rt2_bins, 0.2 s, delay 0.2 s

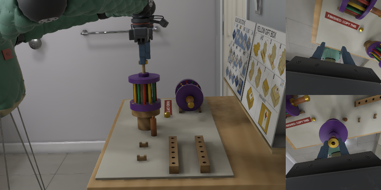R 690 -187 270, 0 0 -100, -10 -100 0, 32. L 720 111 240, 0 0 -100, 0 -100 0, 53. Camera 647 -1591 509, 2 97 -26, 100 -4 -5

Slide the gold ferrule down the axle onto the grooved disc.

0 128 128 117 128 128 128 204 128 128 128 128 128 128 132
